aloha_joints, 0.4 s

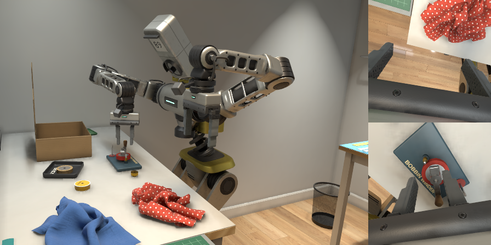R joints 107 15 -95 114 -75 83 -147, 313 5 102, 0 0 -100, 90 -43 0, 40. L joints 25 126 -16 101 124 -96 0, 280 485 249, 0 0 -100, 0 -100 0, 110. Torso joints 320. Base. Camera 736 1173 477, -50 -84 -23, -86 50 5
[0.444, 2.195, -0.279, 1.760, 2.166, -1.678, -0.005, 1.00, 1.871, 0.269, -1.653, 1.989, -1.303, 1.452, -2.571, 0.37, 0.320, 0.000, 0.000, 0.000]

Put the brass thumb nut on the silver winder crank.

[0.443, 2.195, -0.278, 1.759, 2.166, -1.679, -0.005, 1.00, 1.805, -0.015, -1.695, 1.735, -1.354, 1.410, -2.674, 0.37, 0.320, 0.000, 0.000, 0.000]
